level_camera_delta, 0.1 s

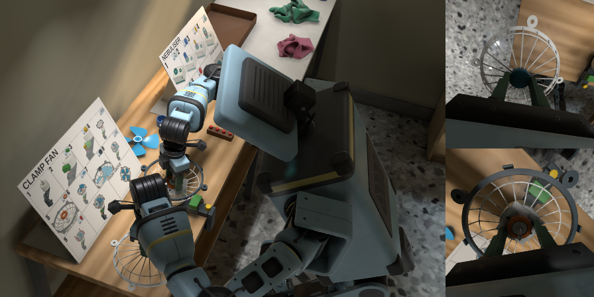R -58 1197 1125, 0 100 0, 51 0 -86, 55. L -100 1107 808, 0 100 0, 34 0 94, 39. Base. Camera 1303, 5 68 73, 100 -8 0

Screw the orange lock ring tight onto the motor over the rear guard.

R500500500500500500460 L500500500500500500461 B500500500
